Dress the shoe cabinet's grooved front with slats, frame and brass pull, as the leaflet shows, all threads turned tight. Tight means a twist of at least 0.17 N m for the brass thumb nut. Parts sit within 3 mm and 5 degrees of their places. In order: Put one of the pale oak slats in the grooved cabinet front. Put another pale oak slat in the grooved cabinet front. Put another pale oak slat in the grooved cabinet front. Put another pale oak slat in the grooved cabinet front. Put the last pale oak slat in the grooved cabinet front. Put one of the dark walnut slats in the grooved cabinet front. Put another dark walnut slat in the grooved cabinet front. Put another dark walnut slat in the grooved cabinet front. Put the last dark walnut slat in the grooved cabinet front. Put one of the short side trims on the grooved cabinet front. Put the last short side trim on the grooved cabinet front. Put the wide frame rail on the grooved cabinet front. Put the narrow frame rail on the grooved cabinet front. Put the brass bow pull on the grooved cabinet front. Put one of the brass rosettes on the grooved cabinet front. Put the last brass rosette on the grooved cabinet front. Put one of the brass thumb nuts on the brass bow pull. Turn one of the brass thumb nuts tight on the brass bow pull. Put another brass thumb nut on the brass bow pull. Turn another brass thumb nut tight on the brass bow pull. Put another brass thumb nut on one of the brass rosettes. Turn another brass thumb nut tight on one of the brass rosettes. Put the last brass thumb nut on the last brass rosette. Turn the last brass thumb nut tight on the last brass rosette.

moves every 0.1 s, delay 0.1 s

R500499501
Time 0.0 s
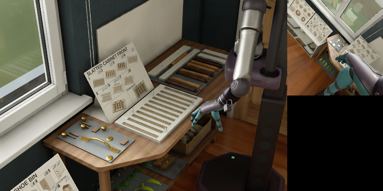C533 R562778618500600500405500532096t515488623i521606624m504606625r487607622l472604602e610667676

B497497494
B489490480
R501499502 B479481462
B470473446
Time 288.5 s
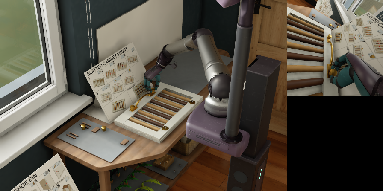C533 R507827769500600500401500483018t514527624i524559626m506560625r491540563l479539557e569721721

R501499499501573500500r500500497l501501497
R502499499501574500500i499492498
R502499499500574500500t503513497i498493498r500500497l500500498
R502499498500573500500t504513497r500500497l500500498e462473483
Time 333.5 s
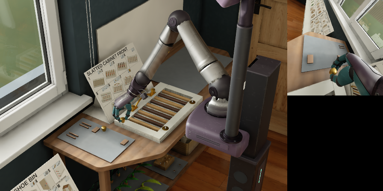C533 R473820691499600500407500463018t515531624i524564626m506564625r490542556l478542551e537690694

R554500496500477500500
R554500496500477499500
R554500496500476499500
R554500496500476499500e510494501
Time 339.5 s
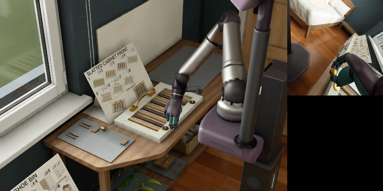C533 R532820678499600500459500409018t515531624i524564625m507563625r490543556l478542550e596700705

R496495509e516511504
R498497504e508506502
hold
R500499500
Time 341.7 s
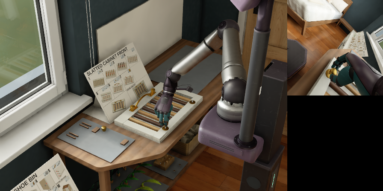C533 R522824687500600500457500410018t516531624i524564625m507563625r490543556l478542550e593710709

R501505499
hold
hold
hold
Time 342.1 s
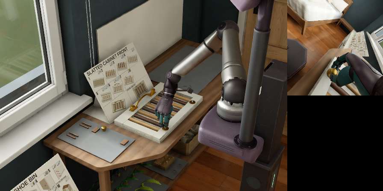C533 R522825687499600500457500410018t516531624i524563625m507563624r490543556l478542550e592711710

hold
hold
R501499499500503500500
R501499499499509499500t502513496i499492497
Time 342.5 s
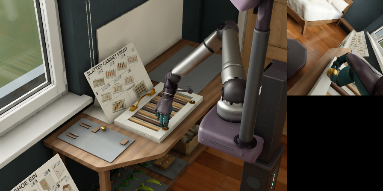C533 R522826687499600501456500410018t516531624i524563625m507563624r490543556l478542550e592711710

R501499499499528499500
R501500498500548500500
R501499498500564500500
R502499498500570500500t501513497i498493498m499496499
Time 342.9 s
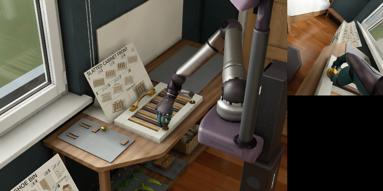C533 R522826687500600500422500437018t515530624i524563625m507563624r490543556l478542550e598707708

R501499498500572500500
R501499498500572500500e498495498
R500499498500572500500
R501499498501572500500
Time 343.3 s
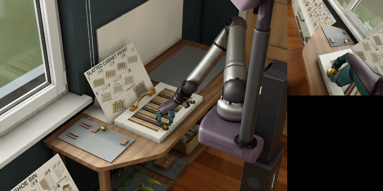C533 R522826687500600499401500515018t513529625i523562625m506563625r490543556l478542550e599704707

R501499498501572500500t504514496i500495499e466530514
R501499498501572500500
R501499498501572499500e448545513
R501499498501572499500t505514496
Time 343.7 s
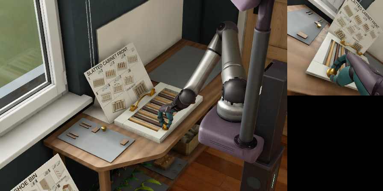C533 R522826687499600499444500583018t514530625i524562625m506563625r490543556l478542550e587715711

R500499498501572499500e449549506
R500499498501572499500
R500499498500572499500e460537498
R500499498500572499500e462517494
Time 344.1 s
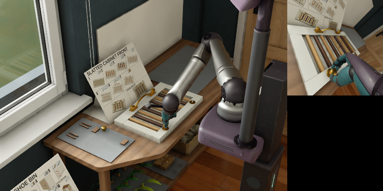C533 R522826687499600500523500597018t514530625i524563625m506563625r490543556l478542550e572730712

R500499499500572499500e467503492
R499499499500568499500t503510497i499495498m500496498e474494492
R499499499500549499500t500503499i499498499m500499499
R500499499t499499500i500501500m500501500
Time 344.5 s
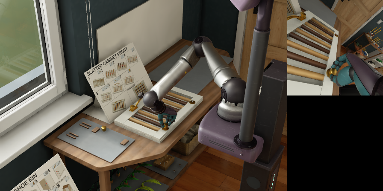C533 R522826687500600500583500555018t515530624i524564625m506564625r490543556l478542550e563730710

R501500499t500496500i500503500m500503500
R502501500500497500500t500495500i500504500m500504500
R502501500500476500500
R501500500500454500500t500497500m500501500r500499501l500499501
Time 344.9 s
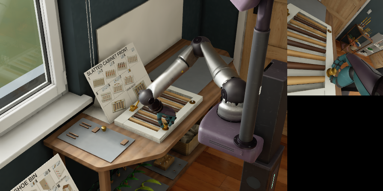C533 R522827687500600500580500560028t514525624i524568625m506568625r490543556l478542550e563730710

R501499500500437500500m500501500r500499502l501497503
R501499499500431500500r500500505l500499504e512469498
R501499499500429500500r500499504l501498504
R501499499500429500500r500499507l500499505
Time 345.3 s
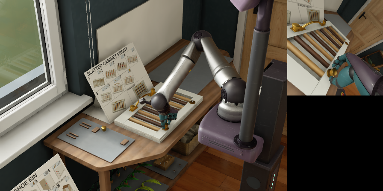C533 R522827687500600500524500597029t515525624i524568625m506569625r490542560l478540554e565720709

R501499499500429500500e536464498
R501499499500429501500r500499505l500500504
R501499499500429501500t500501500r500500502l501500502e551467496
R501499498500428501500
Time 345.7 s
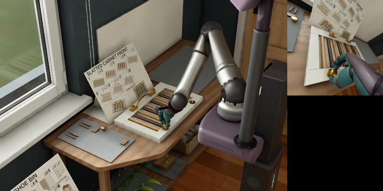C533 R521827687500600500437500578029t515525624i524568625m506569625r490540566l479539559e577708707

R502499498500428501500e554476493
R503499499500428501500
R504499500500428500500
R504499501500429500500
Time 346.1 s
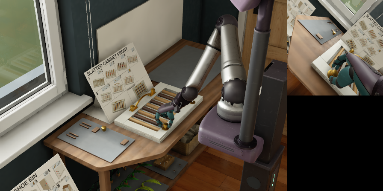C533 R521826686500600500401500516029t515525624i524568625m506569625r490541566l479539559e593702705

R504500502500429500500e539528510
R503500503500429500500i500495500m500496500
R502499503499429500500
R501499502499433500500i500495500m500496500
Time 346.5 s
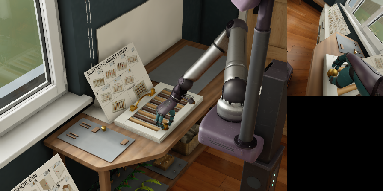C533 R522827686500600501428501430025t515525624i524564625m506565625r490541566l479539559e602711709

R500499502499451500500i500495500m500496500
R500499501499472500500i500495500m500496500
Ri500495500m500496500
R500499500500500500500t501503500i499499500m500499500
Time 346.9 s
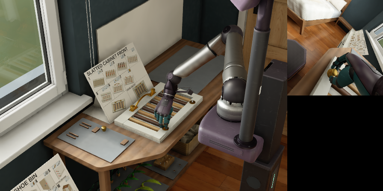C533 R522826686500600500456500410021t515525624i524561626m506563626r490541566l479539559e598717712

R500500500500522500500t501507499i499497499m500498499r500500499l500500499
R500500500500545500500t501512497i498495498m500496498r500500497l500500497
R500499500500563500500t501512497i499494498m500495498l501500497
R500499499500571500500t501513497i499492498m500493498r500500497
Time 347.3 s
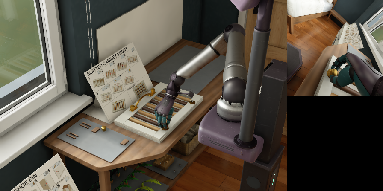C533 R522827686500600500425500434018t515529624i524561626m506563625r490540564l479539557e602713710

R499499499500573500500r500500497l501501498
R499499499500573501500l500500498e469468489
R500499500500573501500t503513497i499494498r500500497l500500498
R501499501501573500500i499495498r500500497l500500498e452495498
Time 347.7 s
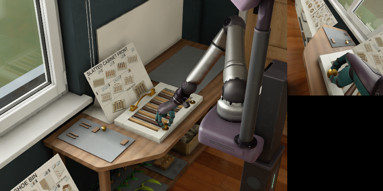C533 R521827686499600499401500511018t513527624i524558625m506561625r490540561l479539554e595702706

R502499500501573499500
R502500500501573499500r500501497l500501498e443519505
R503500499501573499500e444527506
R503499499501572498500
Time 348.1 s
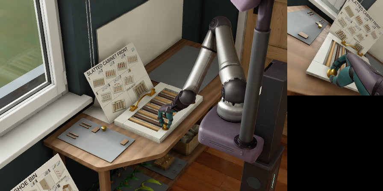C533 R521827687498600499451500587018t515528625i524559625m506561625r490541557l479540552e578706707

R502499498500572498500e454536503
R502500498500573498500t502514496r499501499l500501499
R502500497500573499500
R501500497500573499500e477535502
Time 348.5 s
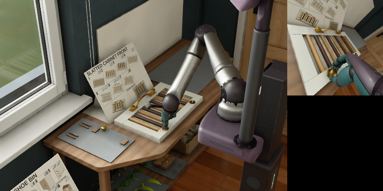C533 R522827687499600500532500595017t516528624i524560626m506561625r490542556l478541551e564718708

R501499497500572499500
R501499497500568499500e497531506
R501499497499549499500
hold
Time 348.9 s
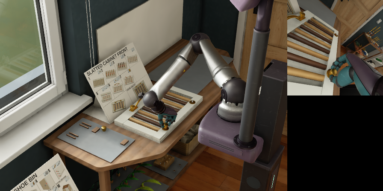C533 R522827687500600500584500554017t516529624i525560626m506562626r490542556l478541551e562728709

R500499498
hold
hold
Rt500509498i498494498m500495498r500501499
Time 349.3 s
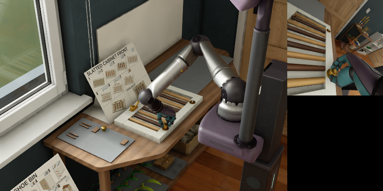C533 R522827687501600500588500547018t516529624i525561626m506562626r490542556l478541551e562729709

R501499498500498501500t500503499i499498499m500498499r500501500
R501499498500497501500t500499500i500501500m500501500r500499500
R501499499500493500500t500497500i500503500m500503500r500499500
R500500499500474500500t500495500i500505500m500505500
R500500500500453500500t499494500i500507500m500506500r500500503l500500503
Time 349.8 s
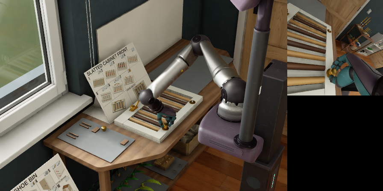C533 R522827687500600500584500554024t516526624i525564626m506565626r490541556l478541551e562728709

R500500500500437501500t499498500i499506500m500504500r500499504l500499503e504475496
R501499500500431500500t499501500i499502499r500499507l501498506
R501499499500429500500l500499504e519469498
R501498499500428500500i500499500r500500504l500500503
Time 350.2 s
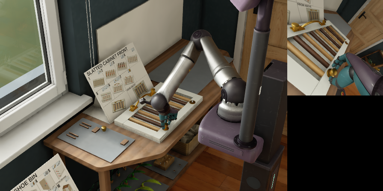C533 R522827687500600500524500597030t515524624i524569625m506569626r490540563l478539556e564718708

R501499499500428501500r500500502l500500502e536466498
R501499499500428501500r500500502e544466498
R501499498500429501500r500500502
R501499498500429501500l501500501e553471495
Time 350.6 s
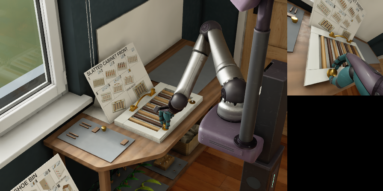C533 R521827687500600500445500584029t515525624i524569626m506569626r490540565l478539558e576707707

R502499498500428501500l501500501
R503499499500428501500
R504499499500428500500
R504500501500428500500
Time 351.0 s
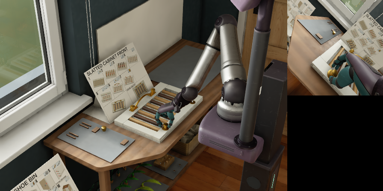C533 R521826686500600500401500516029t515525624i524569626m506569626r490540566l479539559e592701705

R504500502500428500500e543532511
R504500503500429500500i500494500m500494500e529540514
R503499503500429500500e507542515
R501499502499433500500i500494500m500494500
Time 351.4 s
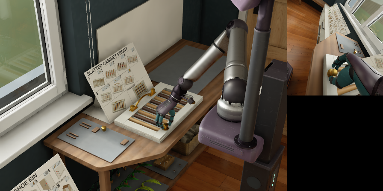C533 R522827686500600501421501438025t515525624i524564626m506565626r490540566l479539559e603712709

R501499502499451500500i500494499m500494499
R500499501499472500500i500494500m500498499
R501499500500489500500t500501500i499499500m500498499
R501499500500500500500t500505499i499497499m500497499r500500499
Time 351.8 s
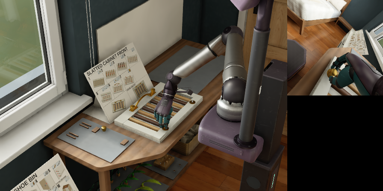C533 R522827686500600500456500410022t515525624i524561626m506563626r490540566l479539559e599719712

R501499500500522500500t500510498i499495498m500494498r500500497l500500498
R500499500500545500500t501512497i499493497m500493497
R500499500500563500500r500500497l501500497
R500499500500571500500t502512497i498493498m499492497r500500497
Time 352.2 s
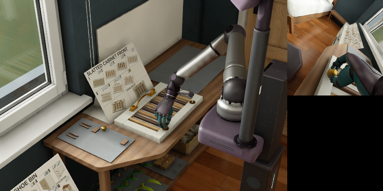C533 R522827686500600500426500433018t515528624i524560625m507562625r490540563l479539557e603714710

R500499500500574501500l501501498
R500499500500574501500r500500497l500500498e464464487
R501498500500574501500i499494498l500500498
R501499501500574500500e447491496
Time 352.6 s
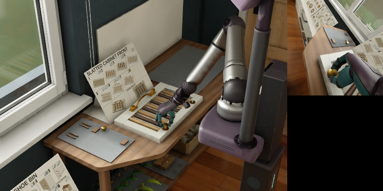C533 R521827686499600499401500510018t514527624i523559625m506561625r490540560l479540554e594702706

R502499501501574499500r500501497l500501498
R503499500501574499500e443517503
R503499500501574498500
R504499499501574498500t503513497i499496499r500501498l500501498e448532503
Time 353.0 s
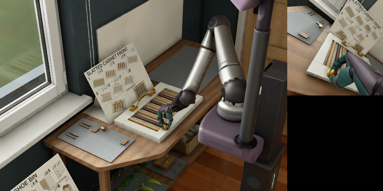C533 R521827687499600499450501587018t514527624i523559625m506561625r490541557l478541552e577705706

R503499498501573498500e453534502
R503499498501573499500
R503499497501573499500i499494498r499502499e470535502
R502499497500574499500
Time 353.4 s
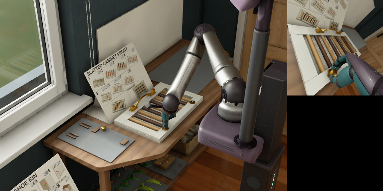C533 R522827687499600500521500598018t515528624i523560626m506561625r490542556l478541551e563716707

R502499497500574499500
R501499497499570499500t501509498i499495498m500494498e495529505
R501499497499550499500t500503499i500498499m500498499r500499500
Rt500498500i500501500m500501500
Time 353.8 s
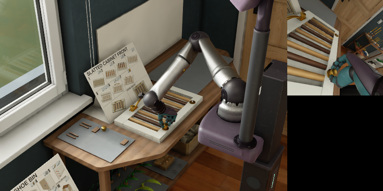C533 R522827687500600500583500555018t516528624i524561626m506562626r490543556l478542551e561725708

R501499498500508500500t500496500i500503500m500503500
R501499498500497500500t500494500i499504500m500504500
R501500499500476500500t500496500
R501500499500454500500t499500500e499484496
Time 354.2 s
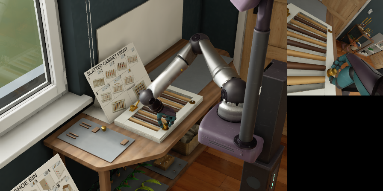C533 R522827687500600500584500555028t515523624i523565626m506566626r490542556l478542551e560725708

R501499499500438500500t500502500
R501498499501431500500i500504500m500502499r500499502l500499501e509473496
R501498500501429500500i500503500
R501499499501429500500r500499506l500499504e526469499
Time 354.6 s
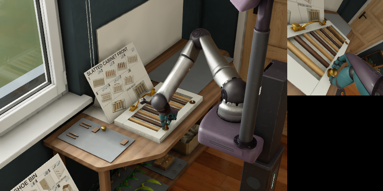C533 R522827687500600500524500597028t515525624i523568626m506568625r490541557l478541551e563717707

R501499499500429500500r500499504
R501499499500429500500l501499506e543468499
R501499499500429501500r500500502
R501499499500429501500r500500502l501499504e554473497
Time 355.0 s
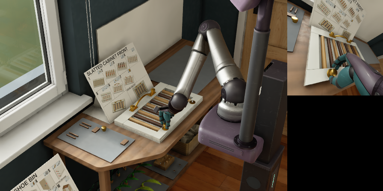C533 R521827687500600500445500583029t515525624i523568626m506569625r490540562l478539557e575706706

R502499498500429501500r500500502
R503499499500428500500r500500502
R503500499500428500500r500500502
R504500501500428500500r500500502
